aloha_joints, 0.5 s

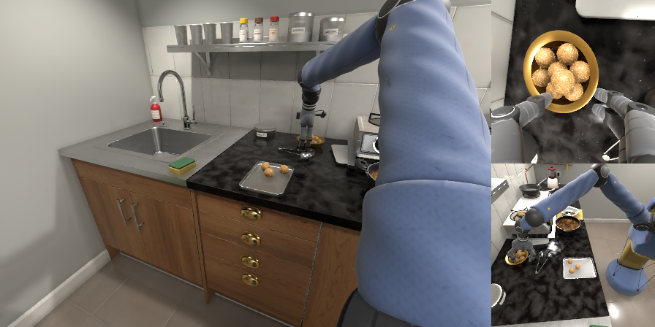R joints -27 132 -17 70 -41 37 -30, 688 -1003 44, 17 -22 -96, -62 73 -28, 74, tips 0 -49 177, 15 46 178, -15 47 178. Torso joints 415. Base. Head -43 26. Camera 122 -71 422, 66 -61 -44, -68 -73 0
[-0.471, 2.309, -0.292, 1.214, -0.715, 0.644, -0.516, 0.48, 0.000, -0.049, 0.177, 0.015, 0.046, 0.178, -0.015, 0.047, 0.178, 0.415, 0.000, 0.000, 0.000, -0.751, 0.449]

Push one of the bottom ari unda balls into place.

[-0.466, 2.307, -0.297, 1.215, -0.716, 0.646, -0.520, 0.47, 0.000, -0.048, 0.177, 0.015, 0.047, 0.178, -0.015, 0.047, 0.178, 0.415, 0.000, 0.000, 0.000, -0.749, 0.451]
